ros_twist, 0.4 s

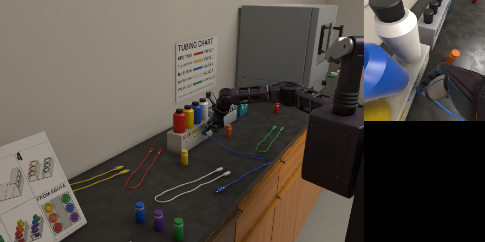R 677 -81 60, 35 57 -74, 22 -82 -53, 0, tips 14 38 101, 14 44 105, 5 38 53, -9 36 47, -18 35 43. Base. Camera -357 964 653, 71 -62 -35, -65 -76 1

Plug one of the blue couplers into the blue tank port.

twist: {linear: {x: -0.012, y: -0.010, z: -0.005}, angular: {x: 0.00, y: 0.00, z: 0.00}}
gripper: {position: 0.000}
thumb: {thumb_x: -0.003, thumb_y: -0.028, thumb_z: 0.014}
index: {index_x: -0.006, index_y: 0.035, index_z: 0.017}
middle: {middle_x: 0.000, middle_y: -0.003, middle_z: 0.021}
ring: {ring_x: 0.000, ring_y: -0.005, ring_z: 0.021}
little: {little_x: -0.001, little_y: -0.005, little_z: 0.017}
cmd_vel: {linear: {x: 0.000, y: 0.000}, angular: {z: 0.002}}
